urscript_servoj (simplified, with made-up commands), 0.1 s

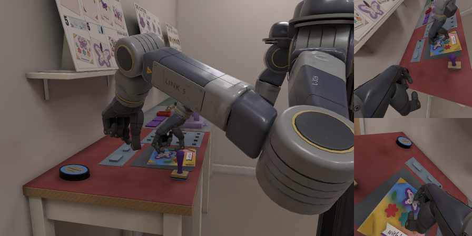R joints 3 19 -31 109 -1 -97 22, 439 -60 834, -13 -2 -99, 98 13 -13, 18, tips 17 24 107, 17 70 108, 6 43 73, -10 42 64, -22 40 58. L joints 68 68 -72 103 85 -76 -22, 467 234 948, 0 0 -100, -65 76 0, 12, tips 18 -28 107, 17 -67 108, 6 -43 74, -10 -40 66, -22 -39 59. Torso joints 541. Base. Camera 255 761 1144, 19 -96 -22, -98 -20 1
right: servoj([0.0445, 0.3235, -0.5473, 1.8948, -0.0218, -1.6868, 0.3801])
right: rq_move(208)
right: set_thumb([0.017, 0.024, 0.107])
right: set_index([0.017, 0.070, 0.108])
right: set_middle([0.006, 0.043, 0.073])
right: set_ring([-0.010, 0.042, 0.064])
right: set_little([-0.022, 0.040, 0.058])
left: servoj([1.1924, 1.1881, -1.2610, 1.7898, 1.4792, -1.3334, -0.3758])
left: rq_move(222)
left: set_thumb([0.018, -0.028, 0.107])
left: set_index([0.017, -0.067, 0.108])
left: set_middle([0.006, -0.043, 0.074])
left: set_ring([-0.010, -0.040, 0.066])
left: set_little([-0.022, -0.039, 0.059])
set_torso([0.541])
set_base([0.000, 0.000, 0.0000])

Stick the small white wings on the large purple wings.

right: servoj([0.0433, 0.3213, -0.5471, 1.8870, -0.0207, -1.6898, 0.3808])
right: rq_move(207)
right: set_thumb([0.017, 0.023, 0.107])
right: set_index([0.017, 0.071, 0.108])
right: set_middle([0.006, 0.044, 0.074])
right: set_ring([-0.010, 0.042, 0.065])
right: set_little([-0.021, 0.040, 0.059])
set_base([0.000, 0.000, 0.0002])
